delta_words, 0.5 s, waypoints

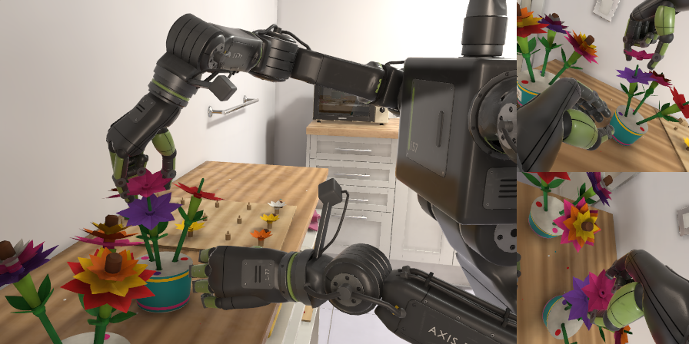R -163 193 691, 0 95 33, -81 19 -55, 26, tips 15 17 125, 15 73 126, 7 43 73, -10 40 65, -22 39 58. L -52 289 642, -36 40 84, 93 16 32, 11, tips 15 -34 124, 21 -60 125, 4 -60 125, -12 -60 122, -28 -62 109. Base. Camera 419, 0 23 97, 100 -1 0

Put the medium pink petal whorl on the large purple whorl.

R down 8 away 4 tipaway 1 close 2t500502500i500498500m500500500r500500500l500500499 L right 0 tipaway 0 close 1t500500500i500500500m500500500r500500500l500500500 B500500500
